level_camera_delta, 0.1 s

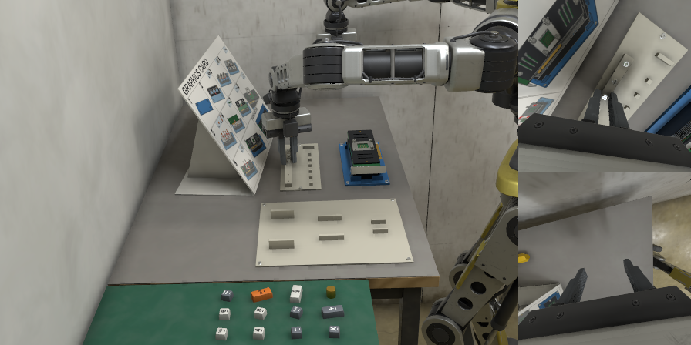R 184 601 1760, 0 100 0, 100 0 -4, 67. L 26 696 1408, 0 100 0, 97 0 23, 16. Base. Camera 722, -3 46 89, 100 7 0

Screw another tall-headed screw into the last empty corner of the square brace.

R500500500500500500500 L500500500500500500484 B500500500
